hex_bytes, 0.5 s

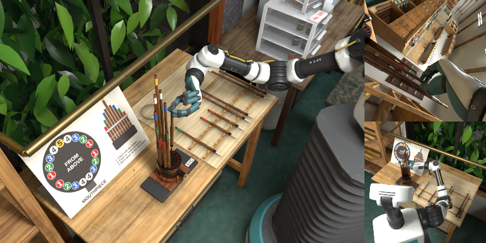R -28 814 740, -77 -4 -64, 64 0 -77, 4, tips 15 38 124, 23 57 125, 6 58 125, -10 43 55, -22 42 51. Base. Camera 1136, 0 76 65, 100 0 0

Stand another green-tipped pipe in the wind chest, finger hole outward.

8237F881F800800800FFF800800800800800800800800800800800800800800800800800800
